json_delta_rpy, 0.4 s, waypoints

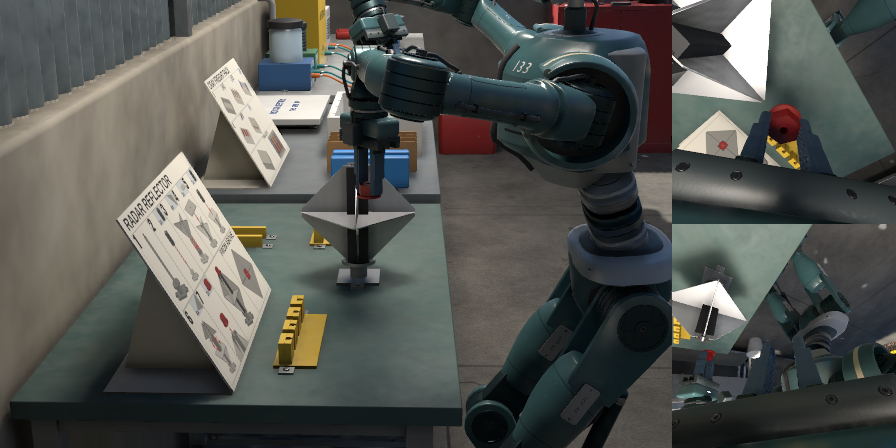R 340 -243 353, -38 39 -84, -71 -71 -1, 22. L 380 107 215, 1 1 -100, -63 78 0, 30. Base. Camera 296 1805 664, 8 -95 -29, -100 -8 -2

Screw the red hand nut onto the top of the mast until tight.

{"right": {"position": {"x": 0.2, "y": 0.2, "z": -0.1}}, "left": {"position": {"x": 19.0, "y": -79.4, "z": 51.3}, "rotation": {"roll": -0.6, "pitch": 0.1, "yaw": 24.0}, "grip": 0.00}, "base": {"forward": 0.0, "left": -0.1, "turn_left": 0.0}}
